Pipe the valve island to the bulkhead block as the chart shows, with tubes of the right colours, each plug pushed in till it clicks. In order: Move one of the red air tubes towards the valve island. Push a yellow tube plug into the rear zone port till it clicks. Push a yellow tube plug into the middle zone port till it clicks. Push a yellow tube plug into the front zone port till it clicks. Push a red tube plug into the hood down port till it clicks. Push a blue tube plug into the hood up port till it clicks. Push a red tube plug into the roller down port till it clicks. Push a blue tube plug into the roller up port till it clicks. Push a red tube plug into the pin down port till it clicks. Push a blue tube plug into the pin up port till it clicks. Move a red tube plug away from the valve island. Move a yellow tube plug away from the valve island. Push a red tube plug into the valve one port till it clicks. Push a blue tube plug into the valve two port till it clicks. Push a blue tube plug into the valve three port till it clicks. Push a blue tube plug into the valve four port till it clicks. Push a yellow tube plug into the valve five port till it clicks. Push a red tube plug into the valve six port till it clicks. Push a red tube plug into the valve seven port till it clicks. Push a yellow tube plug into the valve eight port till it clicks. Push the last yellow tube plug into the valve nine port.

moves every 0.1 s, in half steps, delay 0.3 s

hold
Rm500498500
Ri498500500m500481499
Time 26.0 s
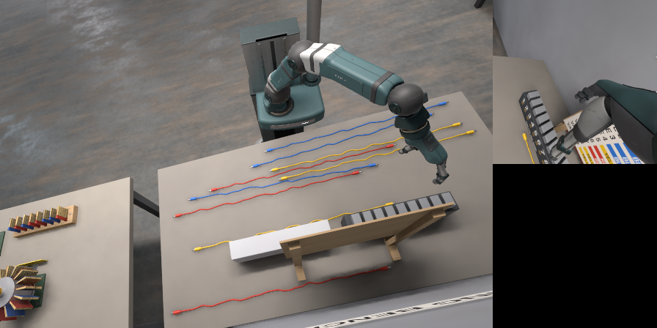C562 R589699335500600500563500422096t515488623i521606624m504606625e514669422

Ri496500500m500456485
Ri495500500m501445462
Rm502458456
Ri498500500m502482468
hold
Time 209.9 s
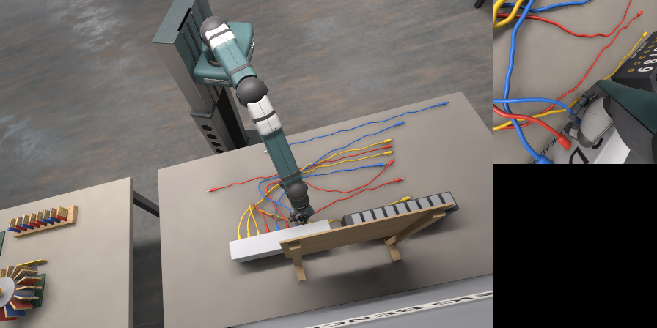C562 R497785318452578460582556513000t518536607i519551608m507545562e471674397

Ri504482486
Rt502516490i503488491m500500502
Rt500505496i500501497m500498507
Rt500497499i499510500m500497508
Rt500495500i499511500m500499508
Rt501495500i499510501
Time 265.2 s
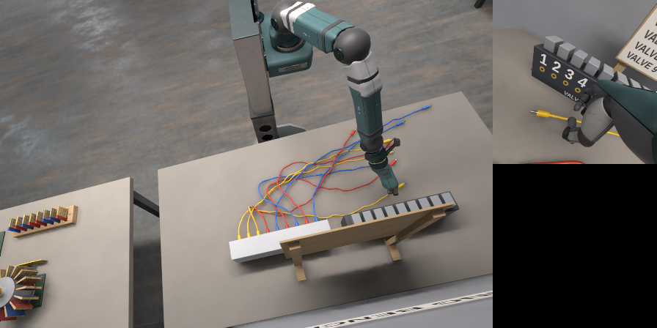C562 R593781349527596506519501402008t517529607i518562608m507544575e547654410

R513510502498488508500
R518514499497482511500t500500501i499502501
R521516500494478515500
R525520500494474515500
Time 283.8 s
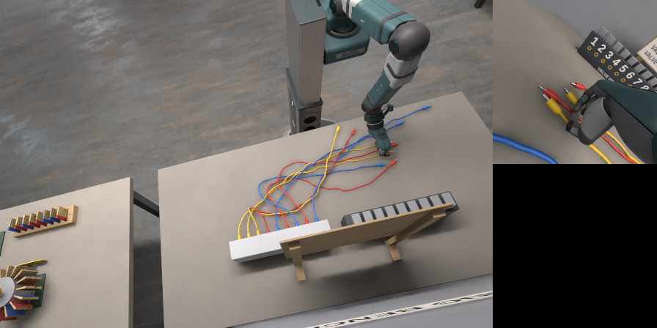C562 R596796397507600501525499403000t517541607i518559608m506544574e586657410

Rt501502498i501498499
Rt501505496i501494497m500500497
Rt502508494i502491495
Rm500500497
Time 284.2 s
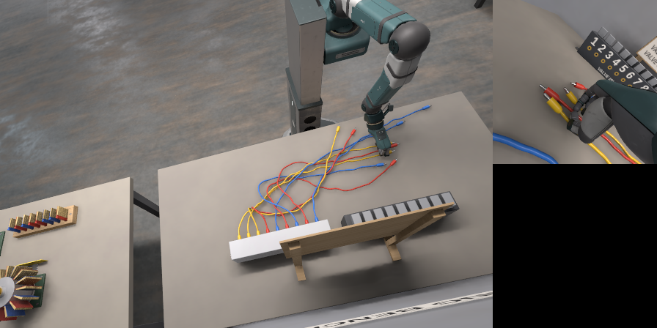C562 R596796397507600501525499403000t517543607i518560608m506544574e586657410

Rm500500497
Ri501492497m500500497
Rm500500497
Rm500500497
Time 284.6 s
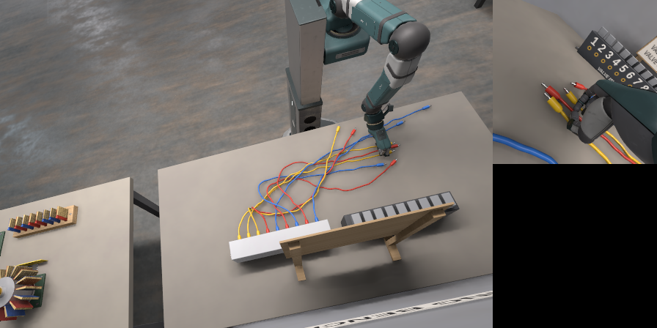C562 R596796397507600501525499403000t518543606i519559607m507544571e586657410

Rm500500497
Rm500500497
Rm500500497
R501506502
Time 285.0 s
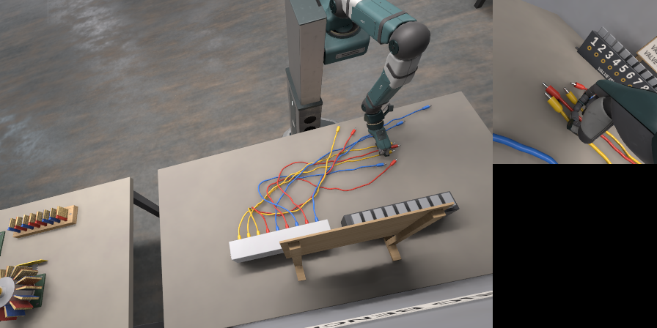C562 R596796397507600501525499403000t518543606i518558607m507544568e586657410

R502502504m500501498
R504496503
R510486501501498502500
R521480500501494502500
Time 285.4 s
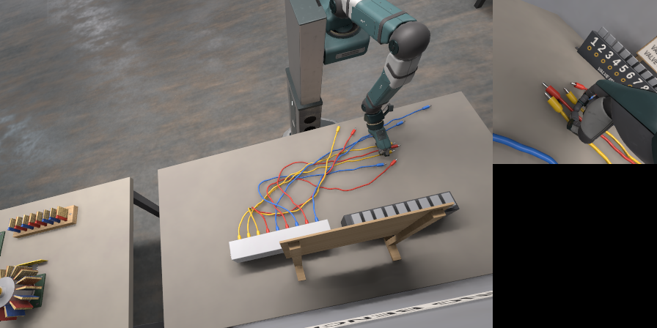C562 R596796397507600501525499403000t518543606i518558607m507544564e586657411

R543484499501488502500t501508495i501493497
R561490499500484500500t501505497i501495498
R554500498500488500500t501504497i501496498
R537508500500492500500
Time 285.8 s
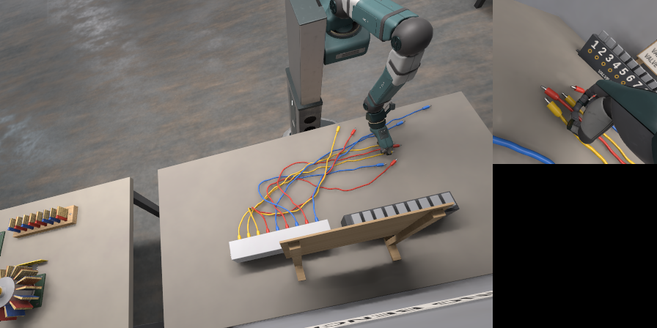C562 R598793397506600502527500404000t517543607i518558607m507545563e588654412

R522514502500494500500
R514516501
R507514501
R503512501m500500501
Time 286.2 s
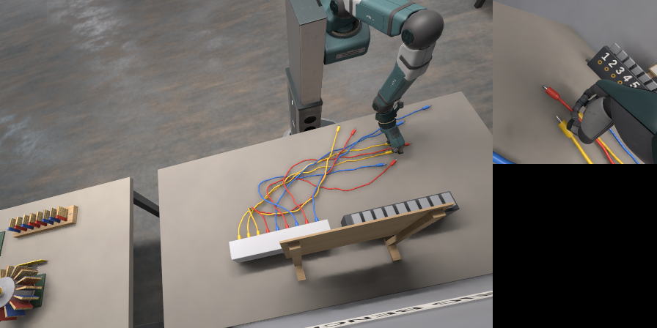C562 R608793397506600502536500407000t518542607i519558608m507545563e594653415

Rt500501498i500498499m500499503
Rt500494500i499501500m500498507
Rt500490502i499503501m500499508
Rt501489503i500504501m500500507
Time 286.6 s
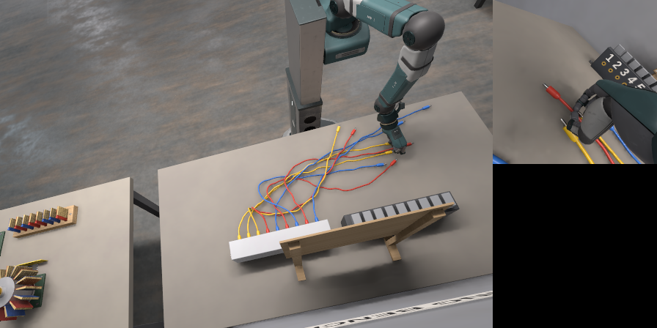C562 R610795397506600503537500407000t517542606i519558607m507545563e596654415

Rt501489503
Rt501491502i500501500
R497512504t501492502m500500502
hold
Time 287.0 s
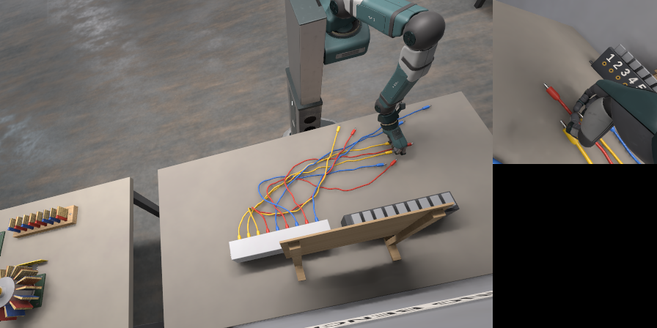C562 R610795396506600503537501407000t517537605i518561608m507543571e596654415

Rt501495502
hold
Rt500497502
Rt500498502
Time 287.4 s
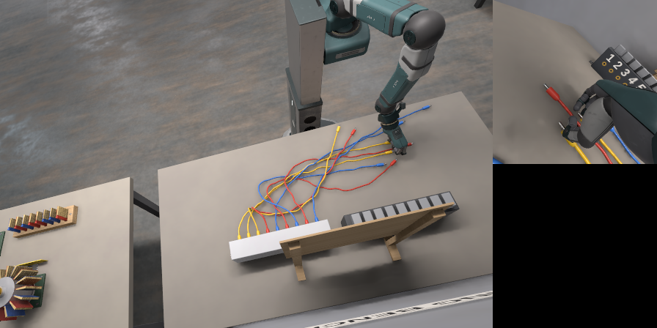C562 R610794397506600503537501407007t518531605i518562608m507543574e596654415

hold
R499512503499502498500t500499502
R506508503499506494500
R516502505500510488500t501499503
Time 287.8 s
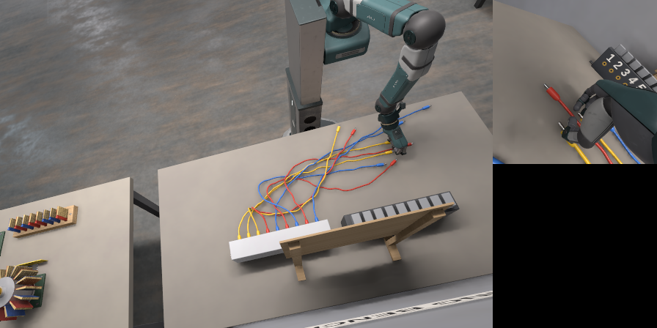C562 R610794397506600504537501407008t518530604i518562608m507543574e596654415

R526498506502516483500t502500502
R530494504503518480500
R525492504502516483500t500502500
R521498505504512486500
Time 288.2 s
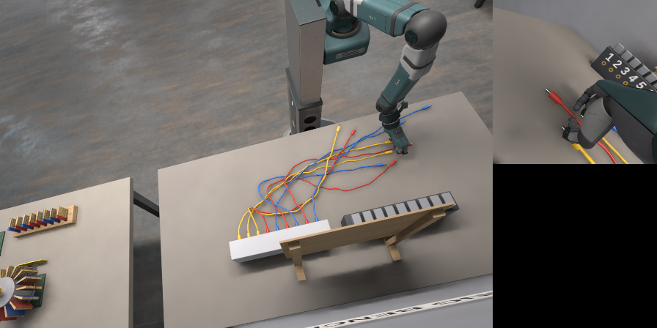C562 R613794398511599505532501405008t518530607i518562608m507543574e597654416

R514512504
R505524502501502497500
R500524500
R500518500
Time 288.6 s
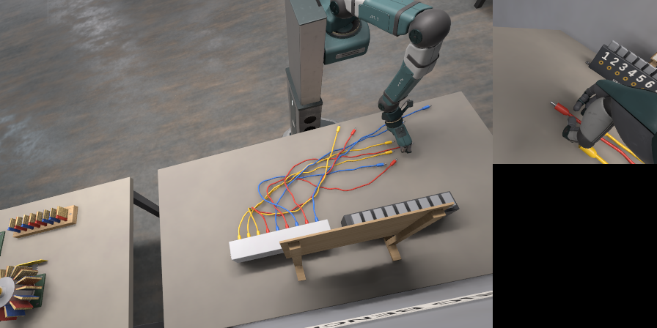C562 R619794398523597506522500403006t518531607i518562608m507543574e600655417

R500514500
R500516500t499504500i500495500
R500516500i500496501
Ri500496501
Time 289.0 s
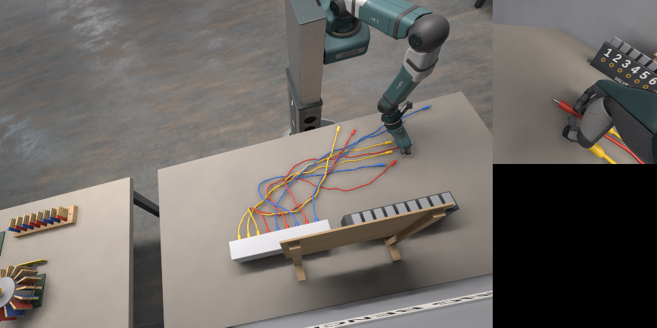C562 R619797398523597505522500402006t518532606i518562607m507543574e601659417

Rt499503501i500496501
R499516503
Ri500496501
Rt499497502i500497502
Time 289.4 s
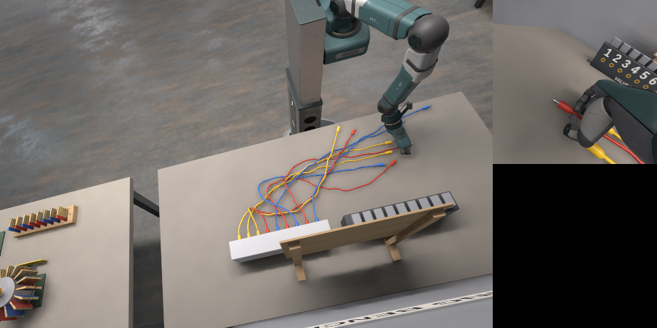C562 R619797398524597505522500402001t518534605i518558607m507543574e601659417

hold
Ri500497501
Ri500497501
Ri500497501
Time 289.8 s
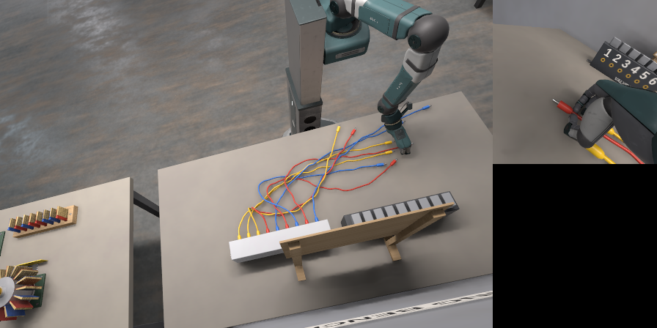C562 R619797398524597505522499402000t519535605i519555607m507543574e601659417

Ri500497501
Rt499501500i500499500m500500499
Rt500505499i501497498m500500497
Rt500508498i501494497
Rt500507498m500500497
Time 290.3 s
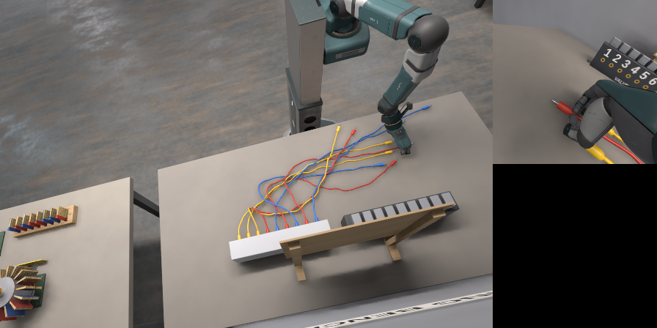C562 R619797398524597505522499402000t518534605i519553607m507543574e601659417

Rm500500497
Rm500500497
hold
Rm500500497
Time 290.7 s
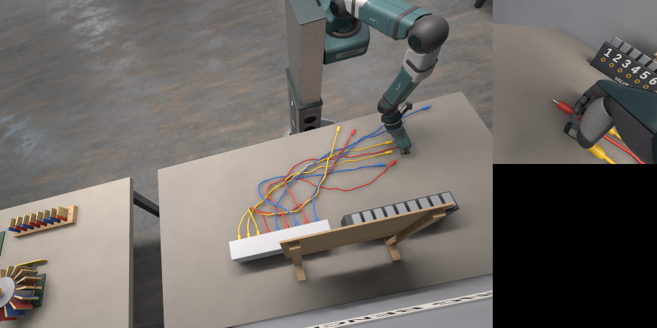C562 R619797398524597505522500402000t519536604i519553606m507543571e601659417

hold
Rt500509497i502491497m500500497
Rt500511496i502489495m500500497
R500512504t500512495
R500506504i502489494m500501498
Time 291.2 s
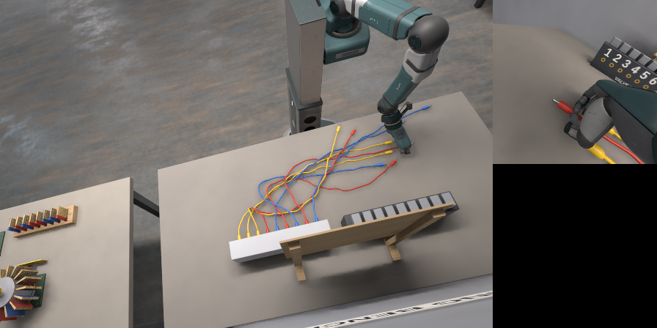C562 R619797398524597505522500402000t519536604i519553606m507544567e601659417

R499496503502502499500
R500482500504504498500i502488494m500501499
R502464492505508497500
R503452485509514495500t500508497i501491496m500501499
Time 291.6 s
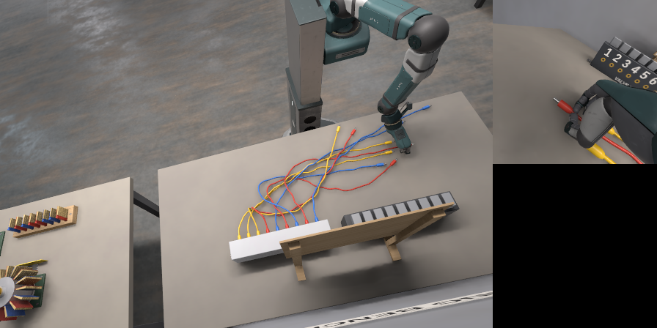C562 R619797398524597505522500402000t519537604i520553606m507544564e601659417

R504448477512520493500t500506498i501494498
R504448470516526491500i501494497
R503452469518530488500i500493496
R503460469518532488500
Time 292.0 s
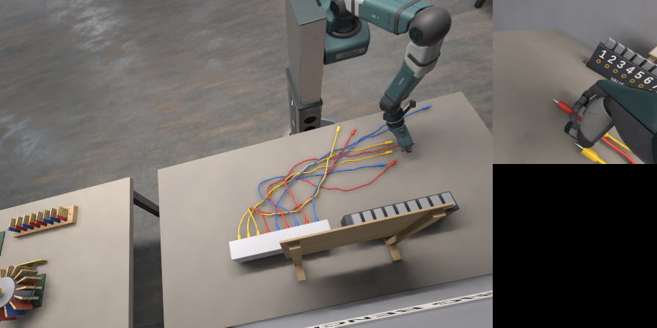C562 R620791397526596508516504401000t519536606i520552607m507545563e599652418

R502470470519532489500
R501478472519532489500
R502484474518532490500t500508497
R501488477518532490500
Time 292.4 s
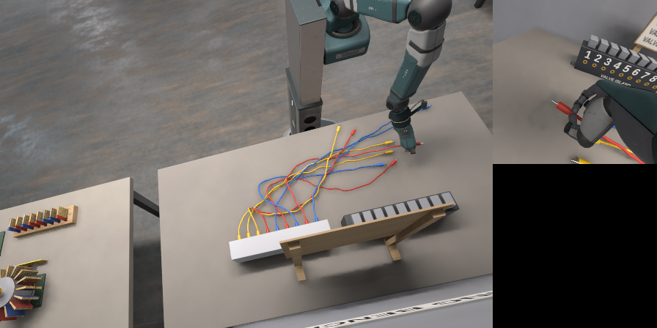C562 R621780391537592513495516401000t519536606i520552608m507546563e595641420

R503492476518532490500
R501496477518532490500t500507496
R499498478516532491500
R500498479517532493500
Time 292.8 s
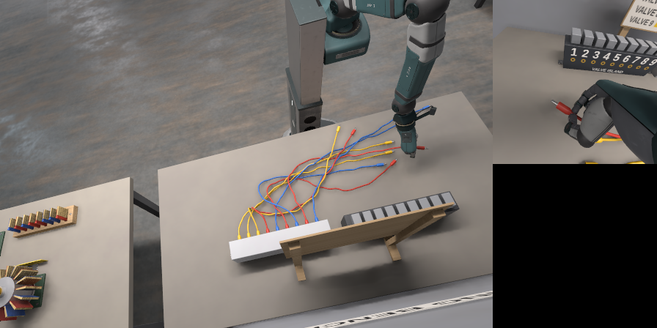C562 R622776385547587515474530408000t518536607i519552608m507546563e593637421

R500500479517534493500
R500502479517534493500t500508496i501492495
R500504479515534494500
R500506479515534494500
